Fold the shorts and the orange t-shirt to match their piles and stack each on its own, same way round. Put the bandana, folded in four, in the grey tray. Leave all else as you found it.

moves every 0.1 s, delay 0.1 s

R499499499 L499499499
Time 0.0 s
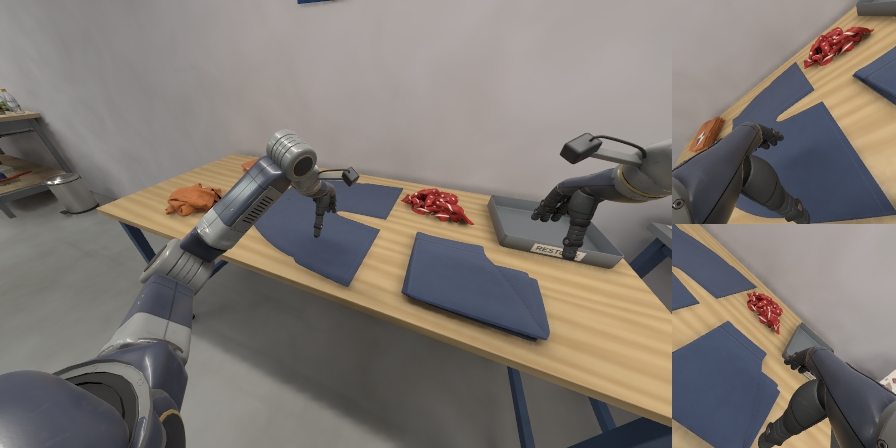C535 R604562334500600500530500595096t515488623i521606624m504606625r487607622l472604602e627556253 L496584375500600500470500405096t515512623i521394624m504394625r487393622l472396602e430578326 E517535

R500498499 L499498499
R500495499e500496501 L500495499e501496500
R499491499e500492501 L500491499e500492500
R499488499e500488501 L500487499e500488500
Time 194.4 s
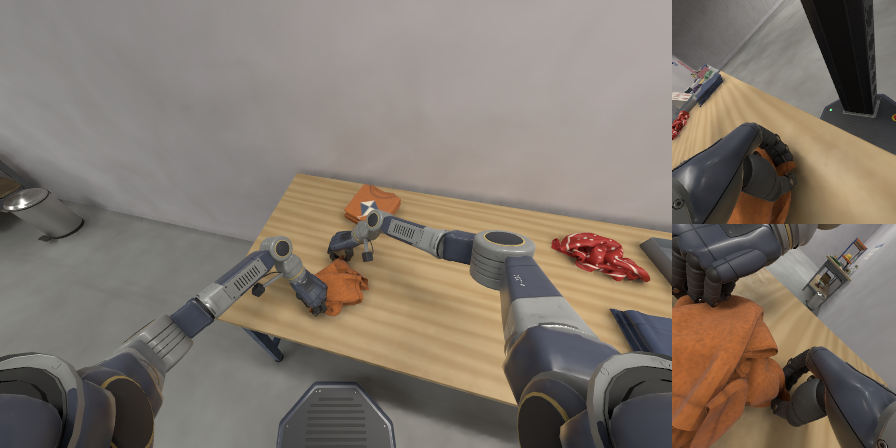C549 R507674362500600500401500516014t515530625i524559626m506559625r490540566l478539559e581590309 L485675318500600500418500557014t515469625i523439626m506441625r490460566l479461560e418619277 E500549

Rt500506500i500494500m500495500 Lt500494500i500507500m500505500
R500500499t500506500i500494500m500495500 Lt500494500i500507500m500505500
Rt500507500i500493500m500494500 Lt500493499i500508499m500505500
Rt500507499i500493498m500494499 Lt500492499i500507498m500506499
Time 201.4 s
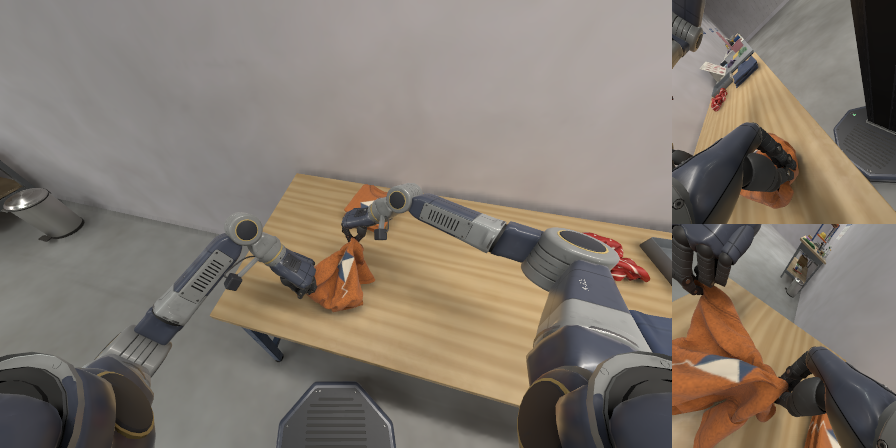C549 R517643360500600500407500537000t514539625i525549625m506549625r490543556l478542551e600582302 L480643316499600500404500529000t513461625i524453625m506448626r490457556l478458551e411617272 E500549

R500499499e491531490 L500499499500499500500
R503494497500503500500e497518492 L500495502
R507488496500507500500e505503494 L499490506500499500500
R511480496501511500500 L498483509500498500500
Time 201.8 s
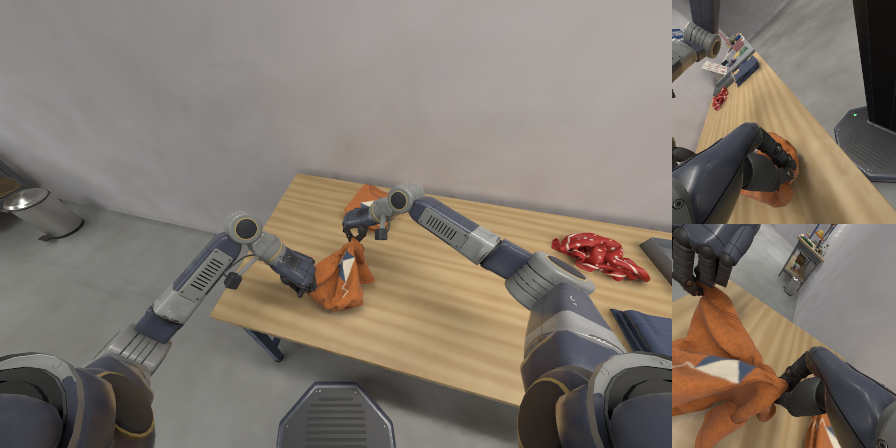C549 R518642359500600500408500540000t515539625i525549625m506549625r490543556l478542551e598594297 L480641317499600500404500528000t513461625i524453625m506448626r490457556l478458551e411617272 E500549

R514474495501513500500 L497477513
R516472494500515500500 L497475514500498500500
R515471494500516500500 L497474515500497500500e495483520
R514471494500515500500 L497474516500497500500e496482520
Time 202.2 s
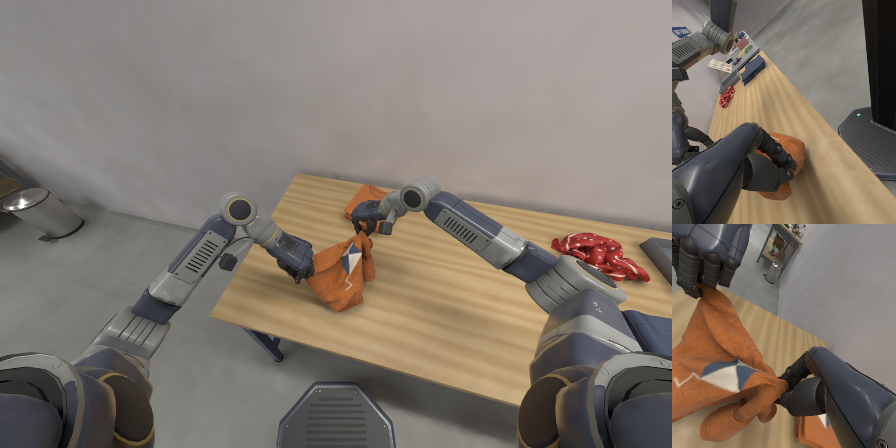C549 R524631357500600500419500558000t514539625i525549625m506549625r490543556l478542551e604591294 L479632323499600499403500525000t513461625i524453625m506448626r490457556l478458551e410612279 E500549

R513471494499515500500 L497474517500497500500e498482519
R513470495499515500500 L498474517500497500500e500482519
R512470495500515500500 L498474517501497500500e500482518
R512471495501515500500 L498473518501497499500e500482517
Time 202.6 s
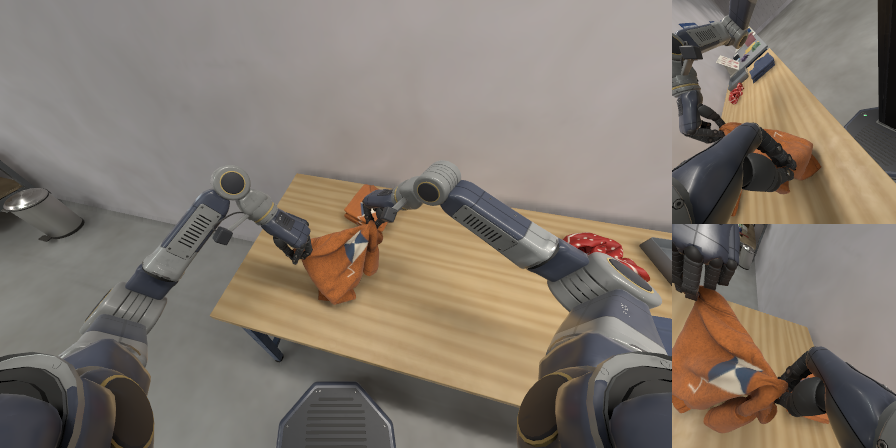C549 R530618355500600500434500575000t514539625i525549625m506549625r490543556l478542551e609585291 L478620331499600499402500521000t513461625i524453625m506448626r490457556l478458551e409604287 E500549

R512470495502515500500 L497473518500496498500
R511470496502516501500e506483500 L497473518500495497500
R511470497502516501500 L498472519500494497500
R510469498502515501500 L498472520500495497500
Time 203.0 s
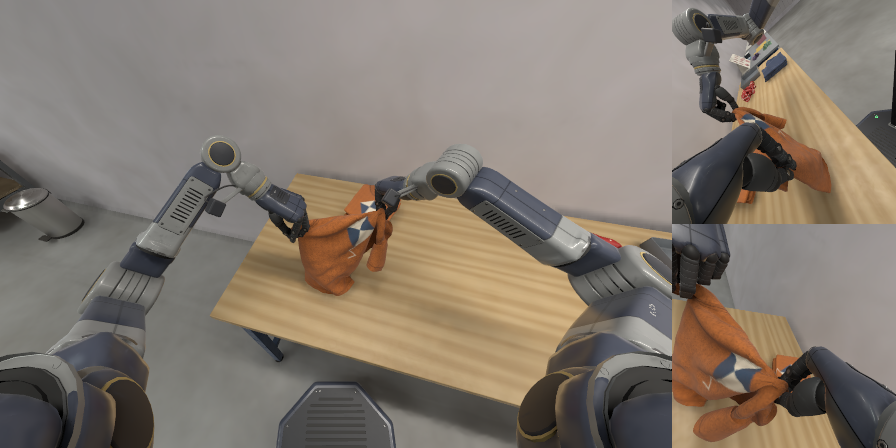C549 R535605354499600503454497589000t514539625i525549625m506549625r490543556l478542551e612579290 L477609339503600500401503515000t513461625i524453625m506448626r490457556l478458551e409596294 E500549

R510469498502515501500 L498472521500495498500
R510469499502515501500 L498472521500495498500
R509470499502514501500e500478505 L499472521500495497500
R507475499502512500500e498480506 L499477517500496498500
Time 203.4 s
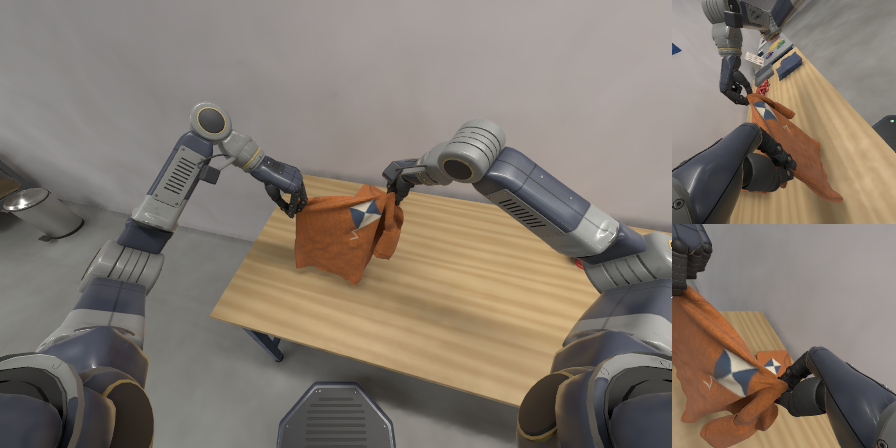C549 R540592354498600507475493597000t514539625i525549625m506549625r490543556l478542551e613572291 L476596349506600499400506507000t513461625i524453625m506448626r490457556l478458551e411588300 E500549

R505481499501509500500e498487505 L499483512500497499500
R502489499501505500500 L499490506500498499500
R501496499
hold
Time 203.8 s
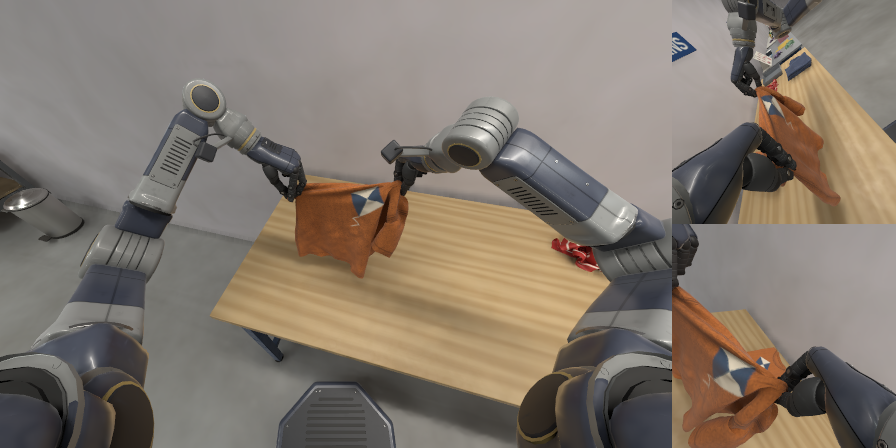C549 R541585354499600509486491599000t514539625i525549625m506549625r490543556l478542551e613566293 L476590354508600499400509503000t513461625i524453625m506448626r490457556l478458551e412582304 E500549

hold
hold
hold
L500499499
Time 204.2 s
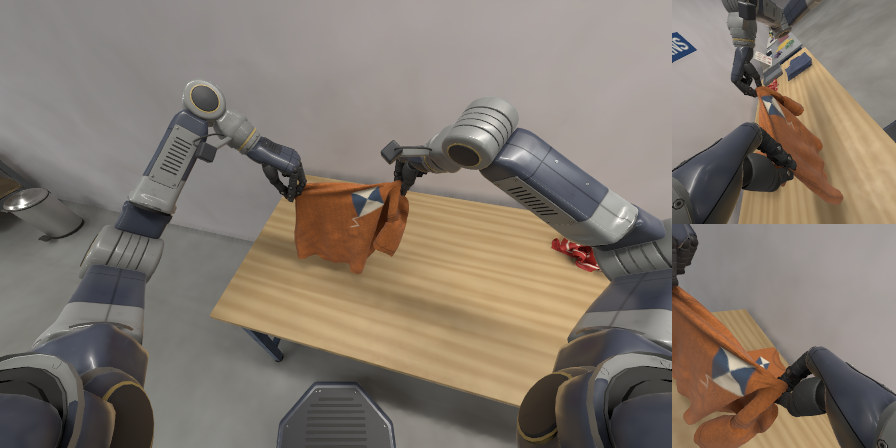C549 R541585354499600509486491599000t514539625i525549625m506549625r490543556l478542551e613565293 L476590354508600499400508503000t513461625i524453625m506448626r490457556l478458551e412582304 E500549

R500495498e500497500 L500496499e499494500
R500489498e500490500 L500489499e499488500
R500483499e500484500 L499483499e500483500
R500478499e499480501 L499478498e501479501
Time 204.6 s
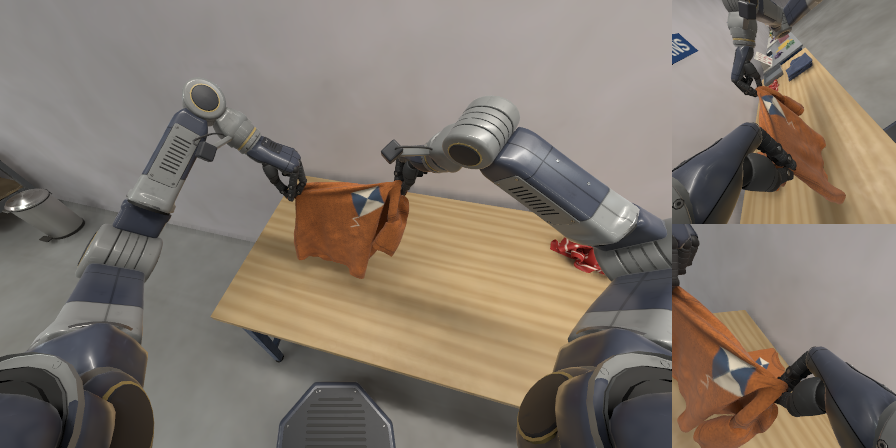C549 R541585354499600509486491599000t514539625i525549625m506549625r490543556l478542551e613566293 L476590354508600499400508503000t513461625i524453625m506448626r490457556l478458551e412583304 E500549

R500473498e499477502 L500473498e501476502
R500476498e499480501 L500477498e501479502
R500481499e499483501 L500482499e501482500
R499481499e499481501 L500480499e501480500
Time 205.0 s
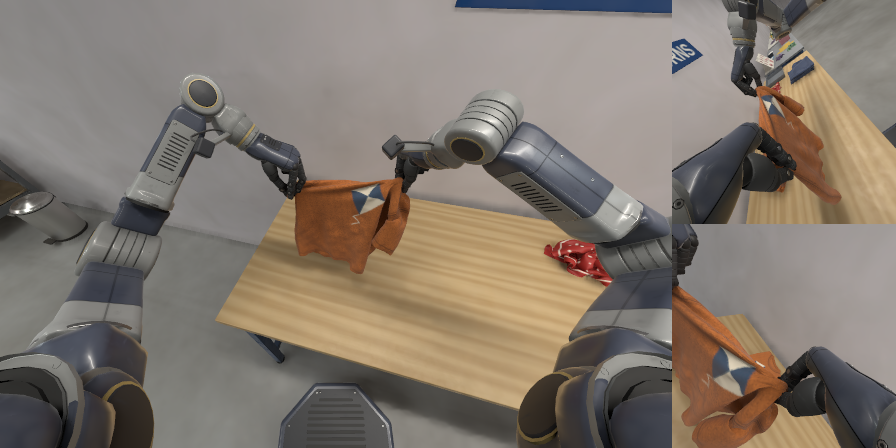C549 R542583354499600509486491599000t514539625i525549625m506549625r490543556l478542551e613565293 L476588354508600499400508503000t513461625i524453625m506448626r490457556l478458551e412582304 E500549

R499479499e499479501 L500478499e501478500
R500477498e500479501 L499477498e500478500
R500479498e500480500 L499480498e500480500
R500479498e500480500 L500479498e501480501
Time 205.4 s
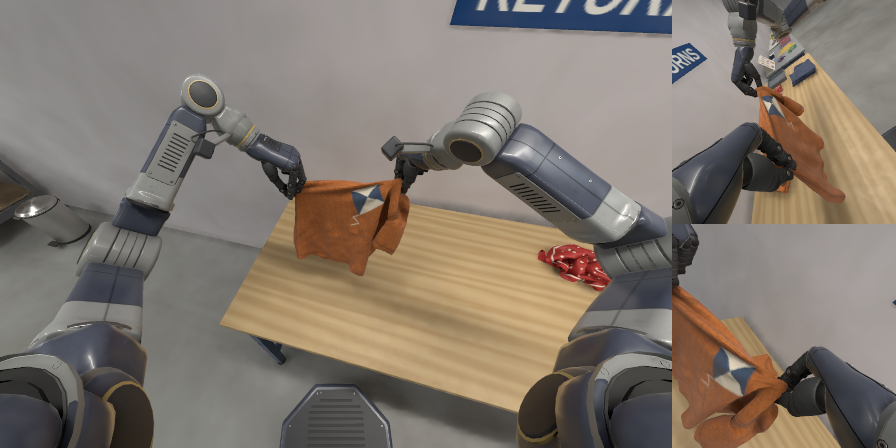C549 R541584354499600509486491599000t514539625i525549625m506549625r490543556l478542551e613566293 L476588354508600499400508503000t513461625i524453625m506448626r490457556l478458551e412582304 E500549

R500479499e499481501 L500480499e501480501
R500481499e499482501 L500481499e501481500
R500480499e499481500 L499480499e501480500
R500479499e500480500 L500479498e501479500
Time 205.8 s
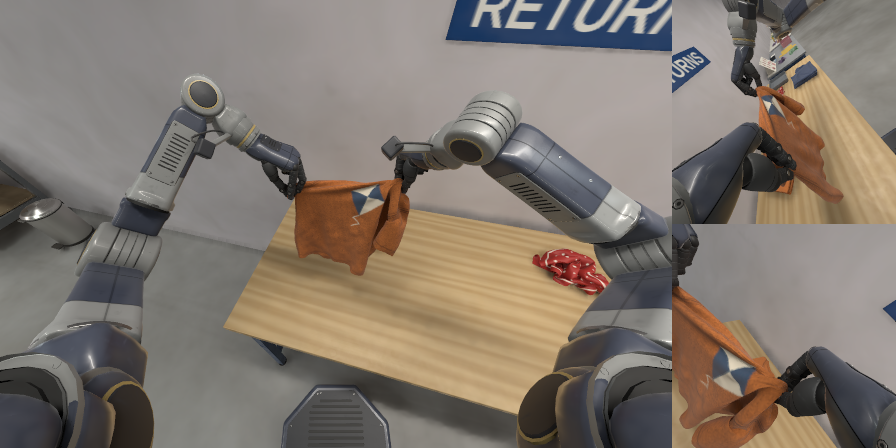C549 R541584354499600509486491599000t514539625i525549625m506549625r490543556l478542551e613566293 L476589354508600499400508503000t513461625i524453625m506448626r490457556l478458551e412582304 E500549

R500481498e500481499 L500482498e500480499
R500487498e500486499 L499488498e500485499
Re500493500 L499494499
hold
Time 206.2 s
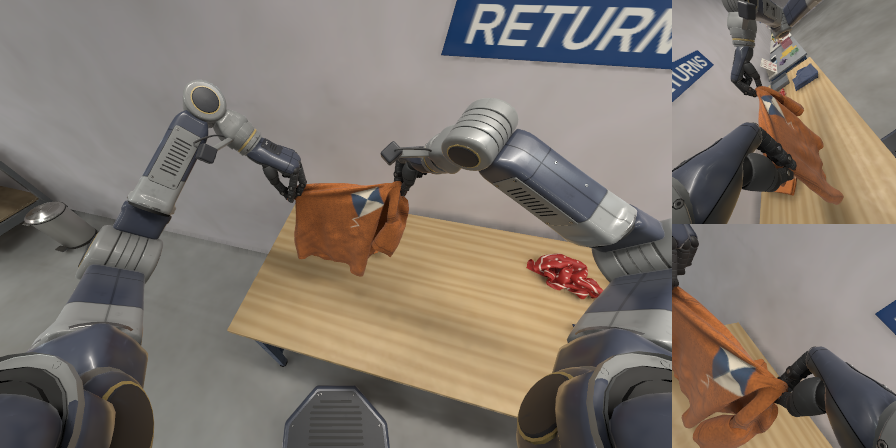C549 R541586354499600509486491599000t514539625i525549625m506549625r490543556l478542551e613566293 L476591354508600499400508503000t513461625i524453625m506448626r490457556l478458551e412583304 E500549

hold
hold
hold
hold
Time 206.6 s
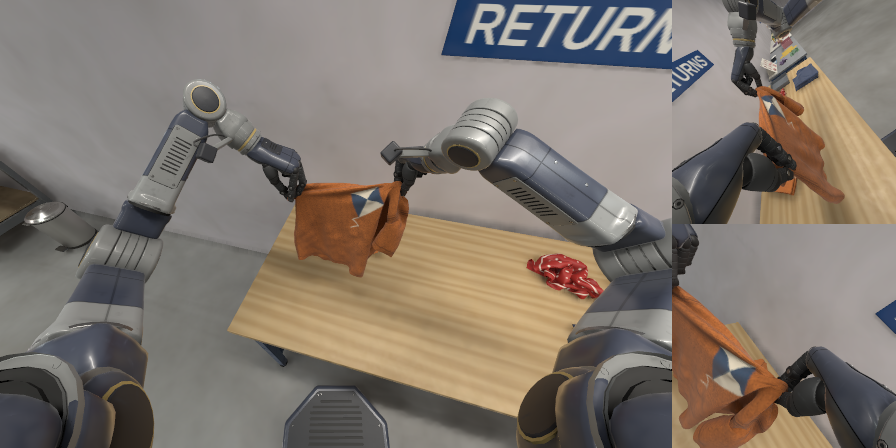C549 R541586354499600509486491599000t514539625i525549625m506549625r490543556l478542551e613566293 L476591354508600499400508503000t513461625i524453625m506448626r490457556l478458551e412582304 E500549

hold
hold
hold
hold
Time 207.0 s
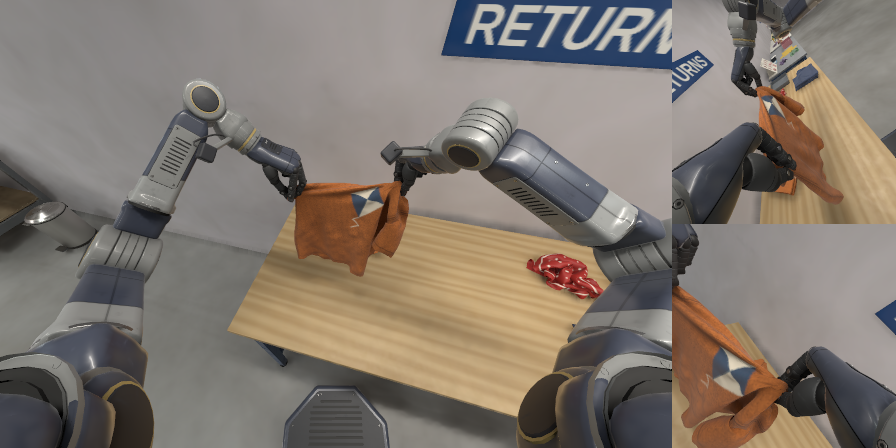C549 R541586354499600509486491599000t514539625i525549625m506549625r490543556l478542551e613566293 L476590354508600499400508503000t513461625i524453625m506448626r490457556l478458551e412582304 E500549

hold
hold
hold
hold
hold
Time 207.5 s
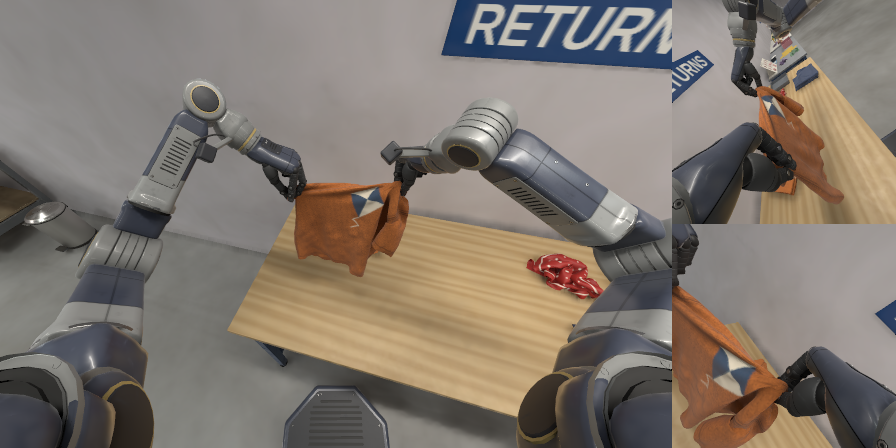C549 R541586354499600509486491599000t514539625i525549625m506549625r490543556l478542551e613566293 L476590354508600499400508503000t513461625i524453625m506448626r490457556l478458551e412582304 E500549

hold
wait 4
B500497499
B499490495
B497480489
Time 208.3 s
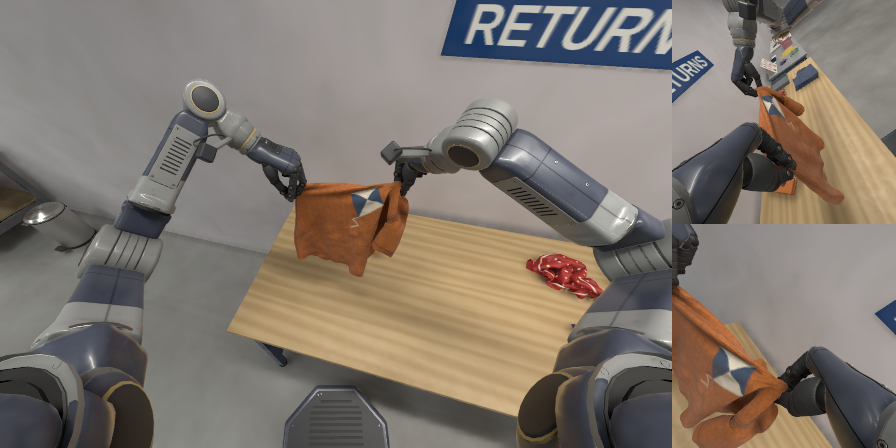C549 R542586354499600509486491599000t514539625i525549625m506549625r490543556l478542551e613565293 L476590354509600499400509503000t513461625i524453625m506448626r490457556l478458551e412582304 E500549

B495471483
B494462479
B493454475
R504499498500500501500 B492447472
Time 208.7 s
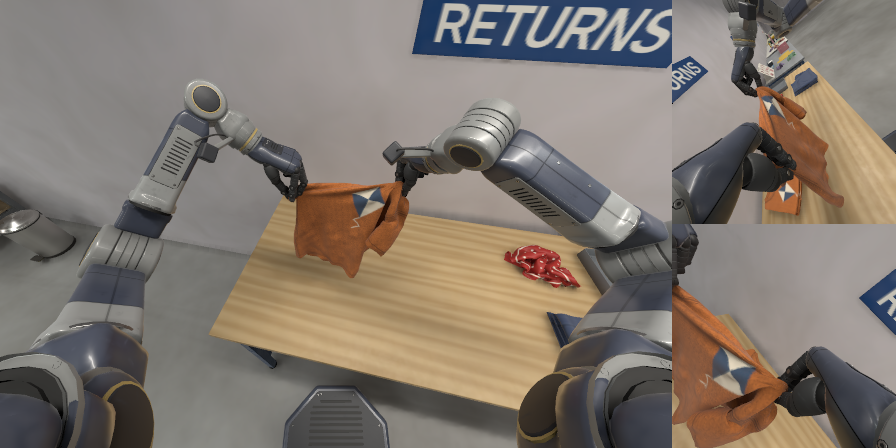C549 R543586354499600509486491599000t514539625i525549625m506549625r490543556l478542551e612566293 L477590354509600499400509503000t513461625i524453625m506448626r490457556l478458551e410582303 E500549

B491443469
B491441467
B490440466
B490440467
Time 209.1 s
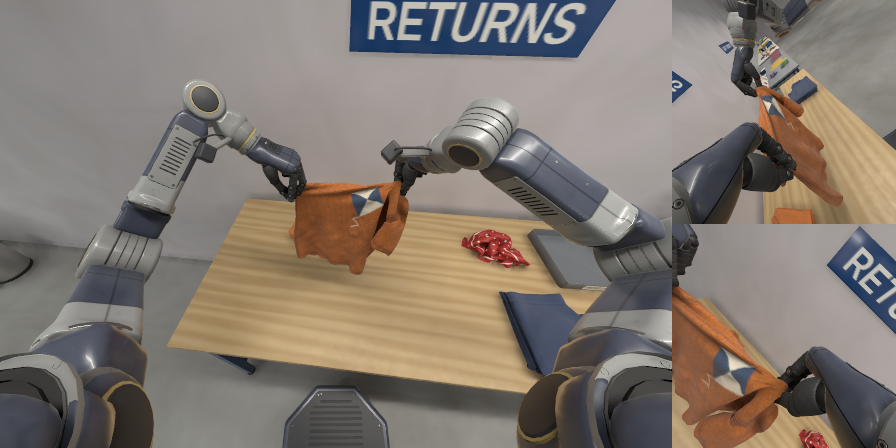C549 R541586354499600509486491599000t514539625i525549625m506549625r490543556l478542551e609565294 L476590354508600499400508503000t513461625i524453625m506448626r490457556l478458551e407582302 E500549

B491442468
B492446470
Lm498522487 B492451473
B493458477
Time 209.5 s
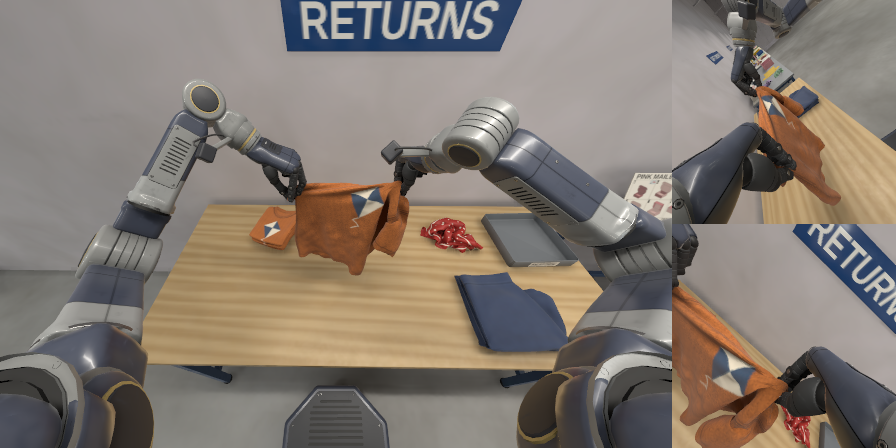C549 R541586354498600509486491599000t514539625i525549625m506549625r490543556l478542551e608566294 L476590354508600499400508503000t513461625i524453625m506448626r490457556l478458551e407582303 E500549

B495466481
B497475486
B498485492
hold
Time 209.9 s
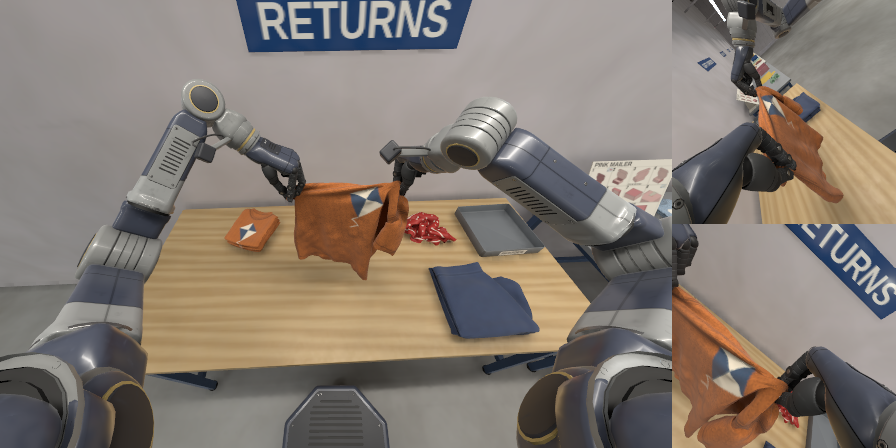C549 R540586354498600509486491599000t514539625i525549625m506549625r490543556l478542551e610565294 L475590354508600499400508503000t513461625i524453625m506448626r490457556l478458551e409582304 E500549

hold
hold
hold
hold
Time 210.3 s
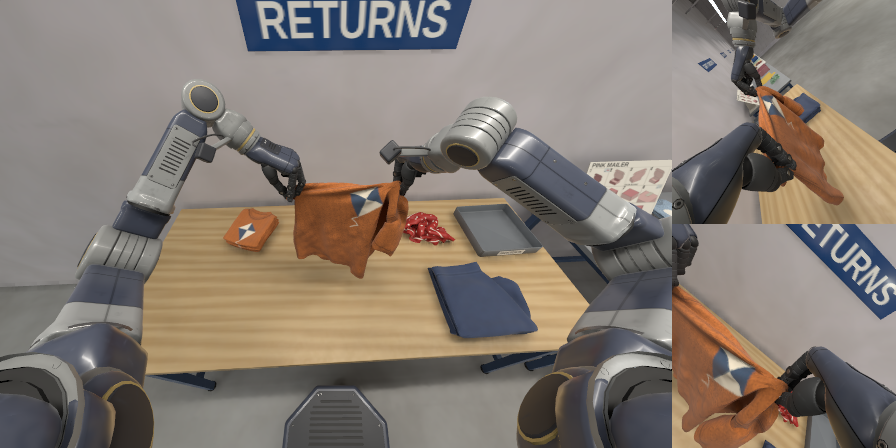C549 R541585354499600509486491599000t514539625i525549625m506549625r490543556l478542551e614565293 L476591354509600499400509503000t513461625i524453625m506448626r490457556l478458551e413582303 E500549

hold
hold
hold
hold
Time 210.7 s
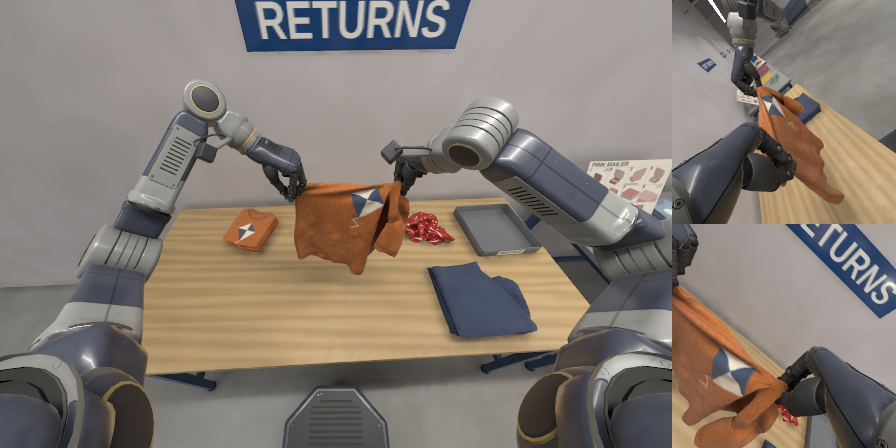C549 R541586354499600509486491599000t514539625i525549625m506549625r490543556l478542551e612566293 L476590354508600499400508503000t513461625i524453625m506448626r490457556l478458551e411582304 E500549

hold
hold
hold
R501498504 L500499503500498500500
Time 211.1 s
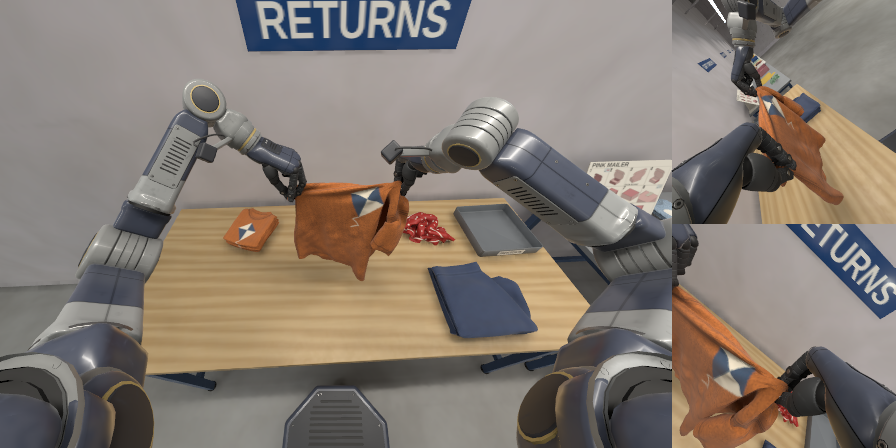C549 R541585354499600509486491599000t514539625i525549625m506549625r490543556l478542551e613566293 L476590354508600499400509503000t513461625i524453625m506448626r490457556l478458551e412582304 E500549

R501497510501500500500 L500498508500495500500
R499496517501499500500 L498498514500493500500
R498495523501499500500 L497498519500491500500
R499495525502499500500 L497497521501490500500
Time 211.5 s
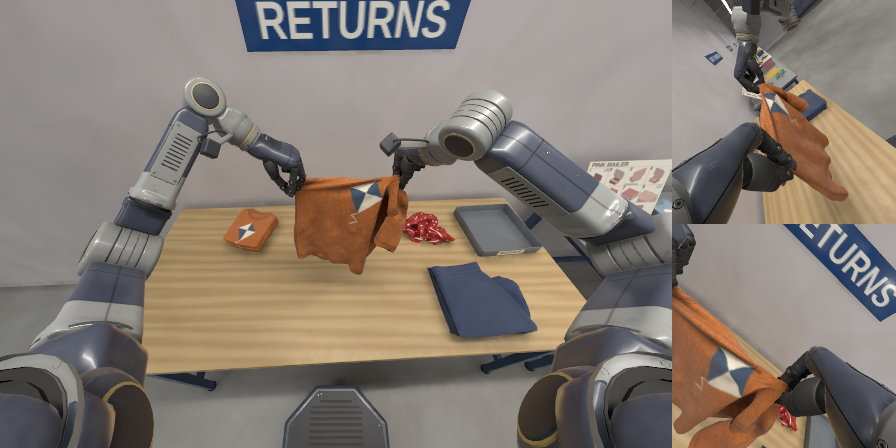C549 R541584361499600509485490598000t514539625i525549625m506549625r490543556l478542551e611565295 L475590359508600499400508495000t513461625i524453625m506448626r490457556l478458551e412581305 E500549

R499495524 L496497521501490500500
R500495524502500501500e491495509 L496497520501490500500
R500494524502499501500 L497497519501490500500
R500494524502499500500 L498497520501490500500
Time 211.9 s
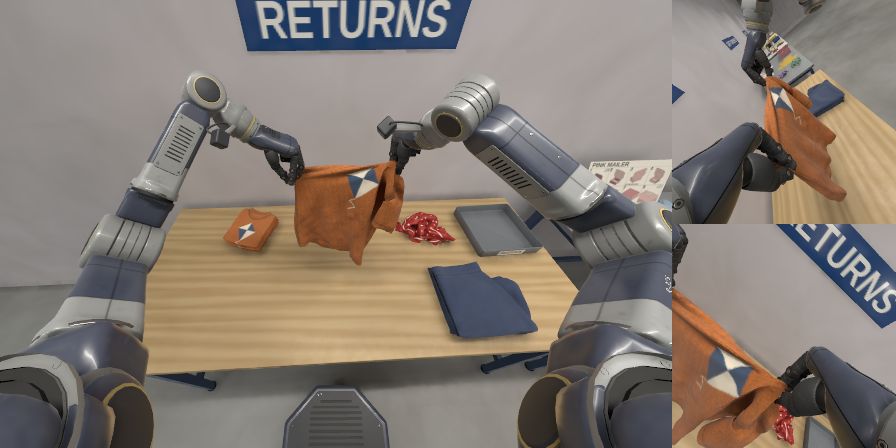C549 R541582372498599511484488598000t514539625i525549625m506549625r490543556l478542551e608564298 L474589369509600501402509480000t513461625i524453625m506448626r490457556l478458551e414578306 E500549

R500494523502499500500 L497497520500490500500
R500496519 L497498516500491500500
R500497513 L498498511501494500500e501493502
R500497506 L499499504501497500500
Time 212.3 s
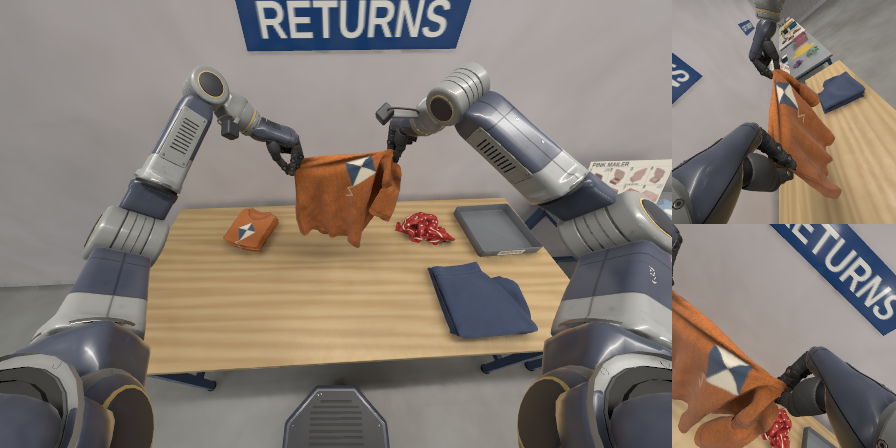C549 R540581382498599513483487598000t514539625i525549625m506549625r490543556l478542551e604563302 L473588377508600502406509468000t513461625i524453625m506448626r490457556l478458551e416576308 E500549

L499499499
R501499497501500500500
hold
hold
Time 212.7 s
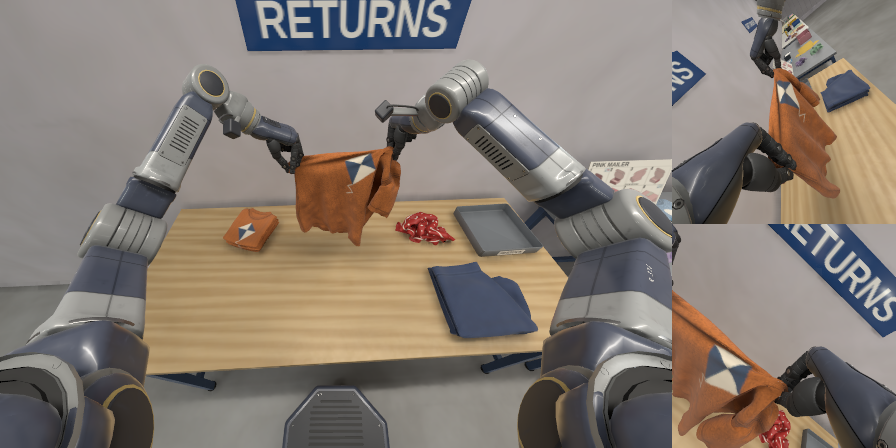C549 R540580383498599513483486598000t514539625i525549625m506549625r490543556l478542551e603562303 L473588378508600503406509466000t513460625i524453625m506448626r490457556l478458551e416574308 E500549

R501499499
R501500499 L499501499
R500504499e500503500 L499505499e502504501
R500511498e500510500 L499511498e502511501
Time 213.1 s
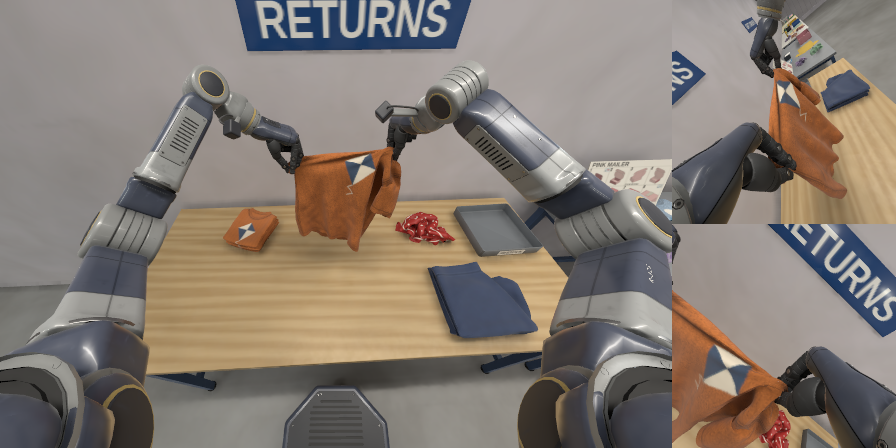C549 R541581383498599514483486598000t514539625i525549625m506549625r490543556l478542551e603563303 L473588378508600503406509466000t513460625i524453625m506448626r490457556l478458551e416574308 E500549

R501518498e500518500 L500518498e502518501
R501524498e500524500 L500524498e502522501
R501524499e499524500 L500524498e501522500
R501520499e499521500 L499520499e501519501
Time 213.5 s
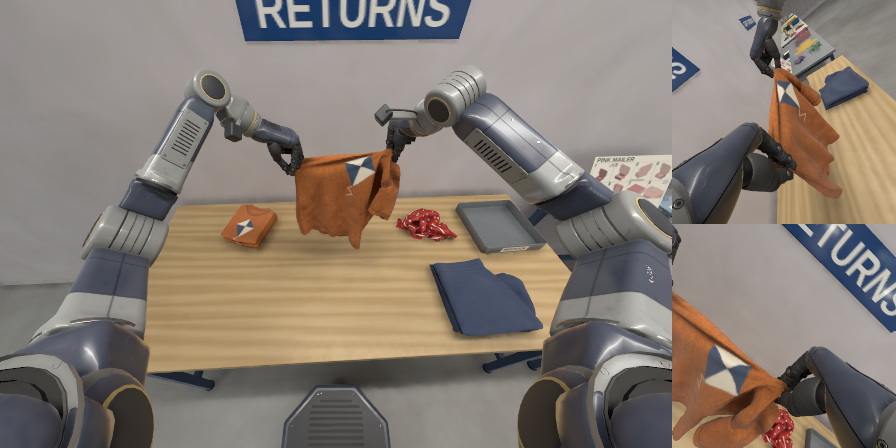C549 R540582383498599514483486598000t514539625i525549625m506549625r490543556l478542551e603562303 L473590378508600503406509466000t513460625i524453625m506448626r490457556l478458551e416574308 E500549

R501520498e499521501 L499519499e502519501
R501518498e499520501 L500518498e502518501
R500515498e499517501 L500516498e502516501
R500514498e499516501 L499515498e501515501
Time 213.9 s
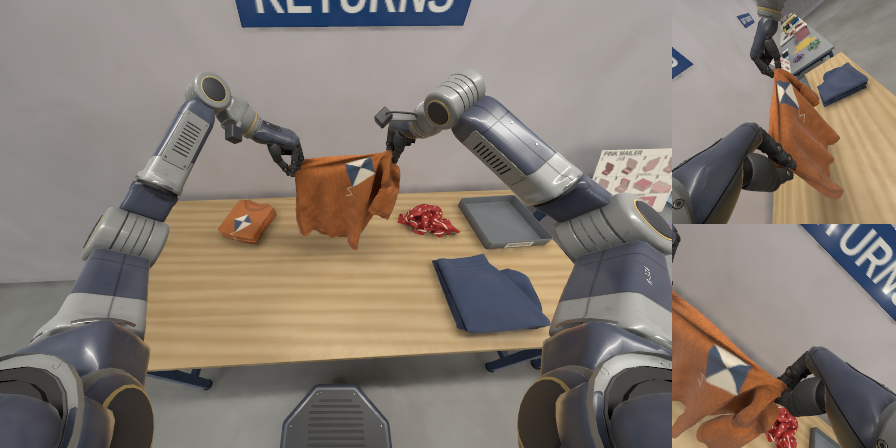C549 R541583383498599514483486598000t514539625i525549625m506549625r490543556l478542551e603563302 L473590378508600503406509466000t513460625i524453625m506447626r490457556l478458551e416575308 E500549

R500515498e499517501 L499515498e501516501
R501518499e499519501 L499517498e502518501
R501516499e499518501 L500516499e502516502
R500515498e499518501 L500516499e502516502
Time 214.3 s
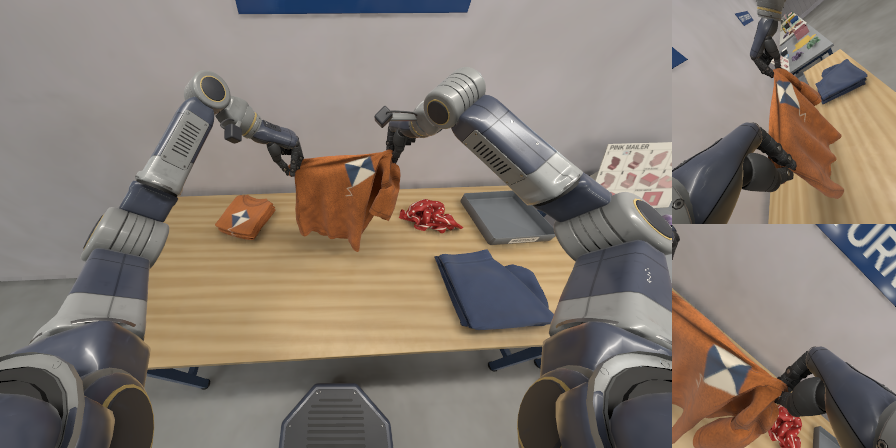C549 R541583383498599514483486598000t514539625i525549625m506549625r490543556l478542551e603563303 L473590378508600503406509466000t513460625i524453625m506447626r490457556l478458551e416575308 E500549

R500512498e499516501 L500513498e501514502
R500506498 L500506498e502507503
hold
hold
